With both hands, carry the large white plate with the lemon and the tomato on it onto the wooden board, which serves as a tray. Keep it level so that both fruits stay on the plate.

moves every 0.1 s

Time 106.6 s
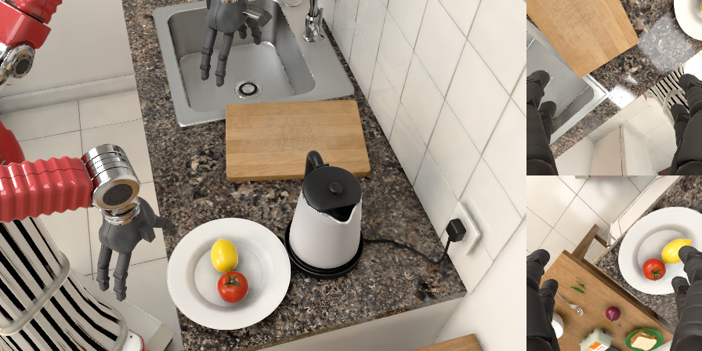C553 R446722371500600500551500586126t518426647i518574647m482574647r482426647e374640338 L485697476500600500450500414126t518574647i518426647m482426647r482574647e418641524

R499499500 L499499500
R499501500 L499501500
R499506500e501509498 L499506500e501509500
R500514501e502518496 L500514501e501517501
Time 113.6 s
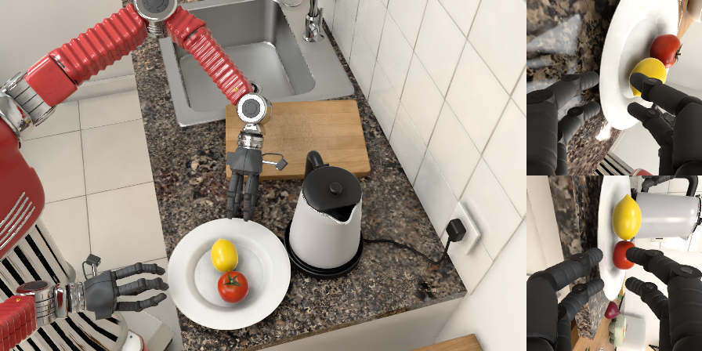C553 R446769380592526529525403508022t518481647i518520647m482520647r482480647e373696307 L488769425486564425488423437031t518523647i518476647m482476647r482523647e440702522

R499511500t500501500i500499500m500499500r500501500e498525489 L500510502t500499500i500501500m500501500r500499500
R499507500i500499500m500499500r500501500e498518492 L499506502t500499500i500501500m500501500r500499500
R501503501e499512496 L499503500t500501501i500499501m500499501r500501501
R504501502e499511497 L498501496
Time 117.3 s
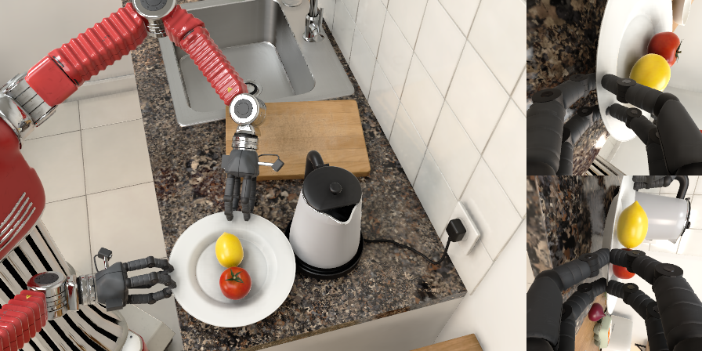C553 R453763382593522528519403513000t519491644i518501643m482497641r482487646e372704303 L488762419490560421485420442000t519495640i518485646m482488645r482502643e439701522

R499491501e500495502 L498492500
R499495502 L497496500t500494497
Rt499520489r500538476 Li500538474
R500497501 Li500539474
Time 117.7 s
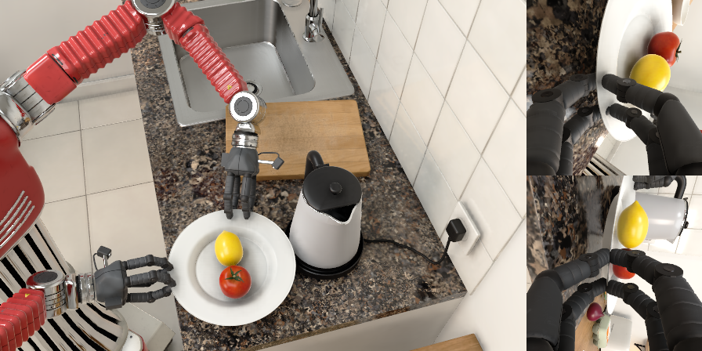C553 R453762382593522528519403513000t519491644i518501643m482497641r482487646e372702303 L487761419490560421485420442000t519495640i518485646m482488645r482502644e439700522

Lt500495497r500469478
R498499501499500498500 L497500499
R498502501 L496503499500501497500t500495498
R497506500498500498500 L495507499r500469477
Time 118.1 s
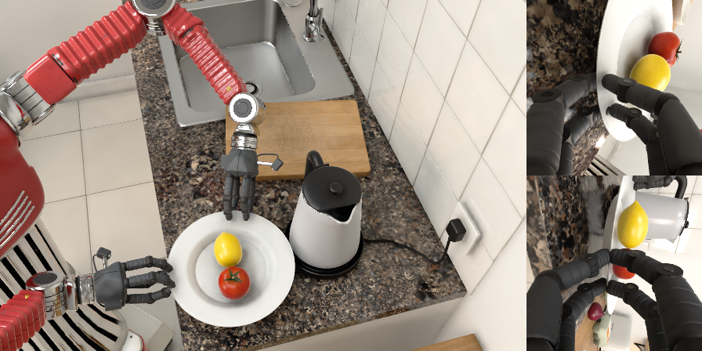C553 R453763382594521528518403513000t518491644i518501643m482497641r482487646e372703303 L487763419491560420484420442000t519495640i518485646m482489645r482502644e439700522

R496508500i500470478m500480486r500537475 L494510499500501497500i500538474
R495511500498499498500 L493512499500501497500t500495498
R495512500e498524494 L492513498500500497500t500496498
R495511500 L493511498m500532479
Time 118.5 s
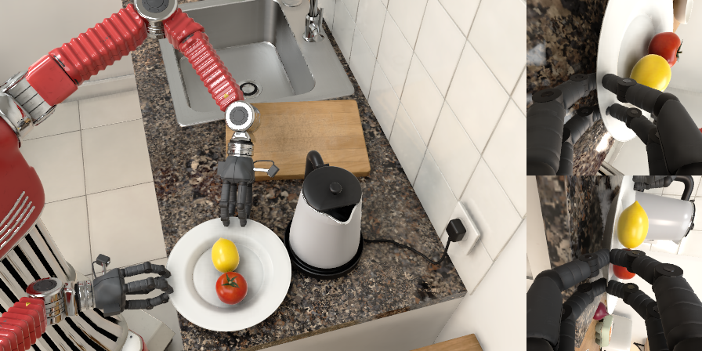C553 R451770381594521528517403515000t518491644i518501643m482497641r482487646e372710301 L485769418492559420484420443000t519495641i518485646m482489645r482502643e439703523

R495508500 L493509499
R497504501500500499500 L495506499501501499500
R498503501501500501500 L497505500503501501500t499497499i500539473
R500501501502500502500m500480487r500538475 L498502499504501502500
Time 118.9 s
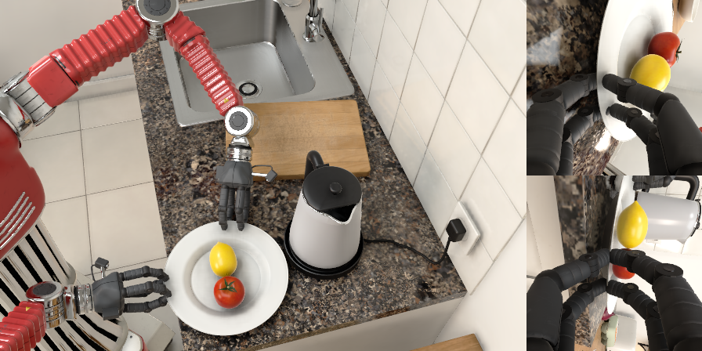C553 R450772381594522528519403513000t518491644i518501643m482497641r482487646e371715300 L484772418490560421485421441000t518495641i518486646m482489645r482502644e440704522

R500500501503500503500 L499501499504501502500
R499499501502500503500r500539473 L498501500504501502500
R500499501502500503500 L497501499504501502500t500496499r500467474
R500499501502499502500t500520489r500537475 L497500499503501501500
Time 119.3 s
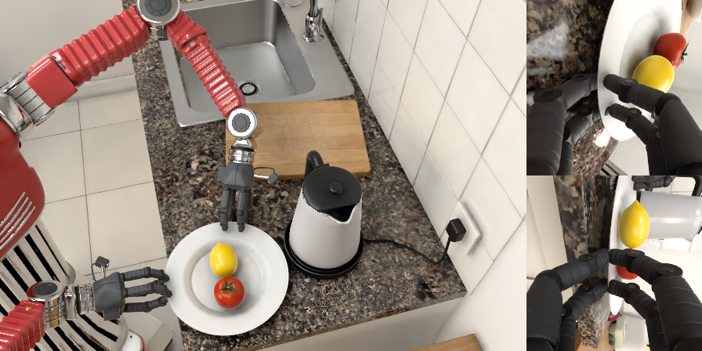C553 R450773381592525529524403509000t518491644i518500643m482499642r482489645e371714300 L484773418488563423488423438000t518496641i518487646m482488645r482502643e441702520

hold
Lt500496500m500534478r500468476
hold
R500499501t500519490i500474481m500481488r500534478
R500499501501500500500t500509496i500487492m500491495r500517492
Rt500499500i500499500m500499500r500501500
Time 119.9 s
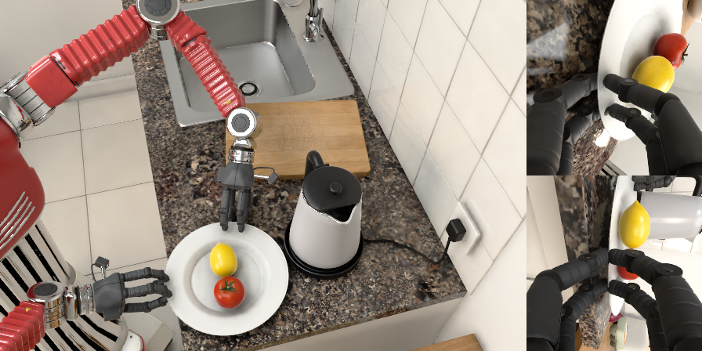C553 R450773381592525529524403509000t519490645i518500643m482499642r482488646e370714299 L484773418488563424488423438000t518497641i518487646m482488645r482501643e441702519

R500499501i500501500m500500501r500499500
Rm500501500 Lt500496499i500538472m500534476
Rt500501500i500501500r500501500
Rt500499499i500502500m500502499r500500499
Rt500498499i500504500m500504500r500498499
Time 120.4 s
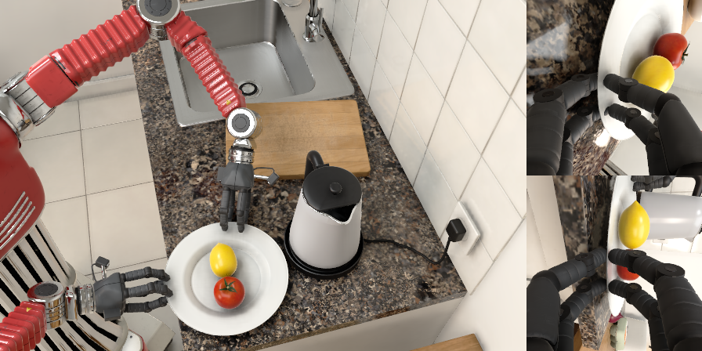C553 R450773381592525529524403508000t519487645i518503643m482501642r482485646e370715299 L484773418488563424488423438000t518497641i518487646m482488645r482501643e441702519

Rt500498499i500503500r500498499
Rt500498500m500502501r500498500 L498498500
Rt500499500r500499500
R501499498500499500500t500500501i500504501m500504501
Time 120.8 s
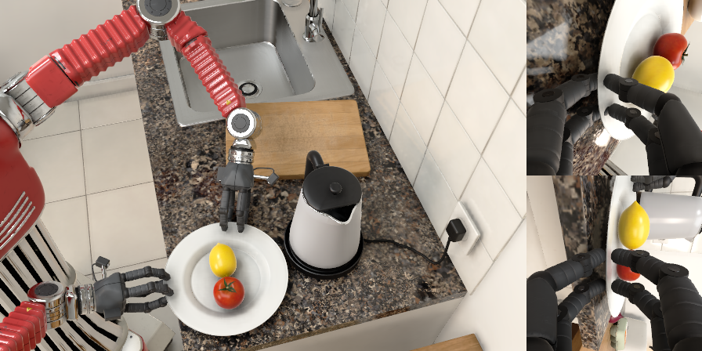C553 R450773381592525530524403508005t519485645i518505643m482504643r482483646e370715299 L484773418488563424488423438000t518497641i518487646m482488645r482501643e441702519

R505499495500498501500t500499501i500509502m500510502
R506498494500498501500i500510503m500511503r500500501e497495498
R506498494500498500500t500499501i500508502m500509503e498495499
R504498496e497498497
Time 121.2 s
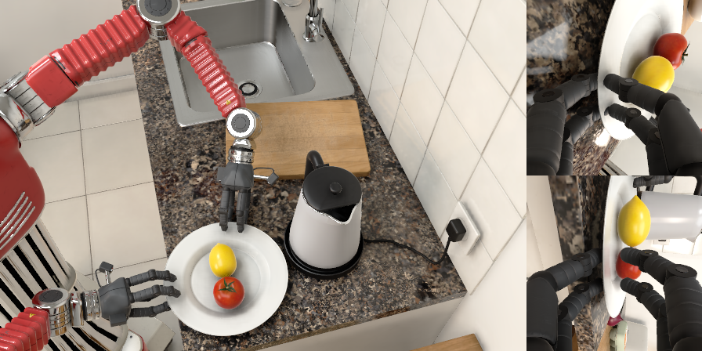C553 R453773379591526532524403509016t519483646i518515646m482515646r482483646e369713298 L484773418488563424488423438000t518497641i518487646m482488645r482501643e441702519

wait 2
Li500538471m500535475r500469476
hold
Rt500504500i500497500m500497500r500504500
Ri500496500m500496500r500505500
